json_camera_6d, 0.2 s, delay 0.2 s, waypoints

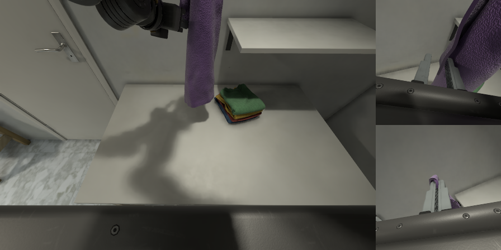R 33 -429 173, 31 -71 63, 95 26 -18, 3. L -26 -310 410, 43 -42 80, 88 39 -28, 27. Base. Head 0 54. Camera 573, 0 -58 -81
{"right": {"position": [0.033, -0.429, 0.173], "rotation": [0.035, -0.656, -0.754, 0.950, 0.256, -0.179], "gripper": 0.003}, "left": {"position": [-0.026, -0.310, 0.410], "rotation": [0.193, -0.823, -0.535, 0.880, 0.387, -0.277], "gripper": 0.027}, "base": [0.000, 0.000, 0.000], "head": [0.000, 0.951]}

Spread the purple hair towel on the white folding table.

{"right": {"position": [0.033, -0.429, 0.173], "rotation": [0.034, -0.655, -0.755, 0.951, 0.253, -0.177], "gripper": 0.003}, "left": {"position": [-0.026, -0.310, 0.410], "rotation": [0.187, -0.823, -0.537, 0.879, 0.384, -0.282], "gripper": 0.027}, "base": [0.000, 0.000, 0.000], "head": [-0.001, 0.949]}
